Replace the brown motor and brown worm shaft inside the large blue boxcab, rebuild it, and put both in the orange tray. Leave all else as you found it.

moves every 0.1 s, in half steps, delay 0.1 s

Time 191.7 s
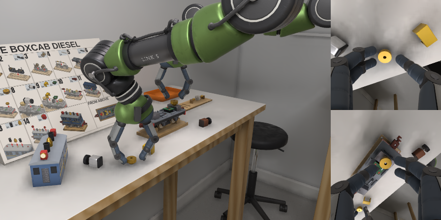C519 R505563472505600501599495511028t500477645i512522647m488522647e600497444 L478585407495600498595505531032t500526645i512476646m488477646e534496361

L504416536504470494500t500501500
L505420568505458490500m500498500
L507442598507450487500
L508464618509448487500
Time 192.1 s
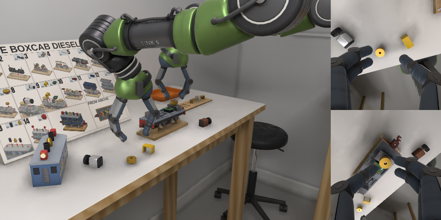C519 R505563472505600501599495511028t500477645i512522647m488522647e600497444 L479572412498600499589502545045t500532646i512469646m488470646e536497360

L510476624509448489500
L510478616509452491500
L509482600510462493500
L507488570508474495500
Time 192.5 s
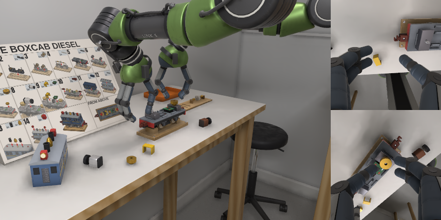C519 R505563472505600501599495511028t500477645i512522647m488522647e600497444 L481566436506600505568493573045t500532645i512469646m488469646e533495366

R502498498 L504494536
hold
hold
hold
hold
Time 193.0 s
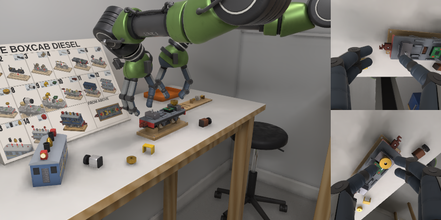C519 R505563472504600501599495511028t500477645i512522647m488522647e600497444 L481565443507599508562490578045t500532645i512469646m488469646e531494369

hold
R502512500 Lt500505500i500495500m500496500
R502524500498498500500 L502500500t500513500i500487500m500487500
R500528498 L502502500t500521500i500479500m500479500
R500520498 L502504500t500526500i500474500m500474500
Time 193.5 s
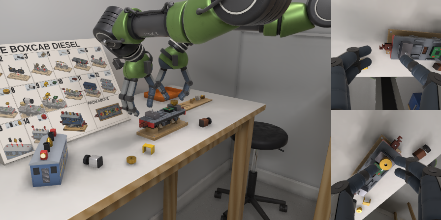C519 R505565472505600501599495511028t500477645i512522647m488522647e600496444 L481565443506599508562490578053t500536646i512465646m488466646e531494369

R502510498 Lt500527500i500472500m500472500
R502502500 L502506498t500522500i500478500m500478500
R502500500 L502524498t500515500i500485500m500484500
L502544498500502500500t500508499i500492499
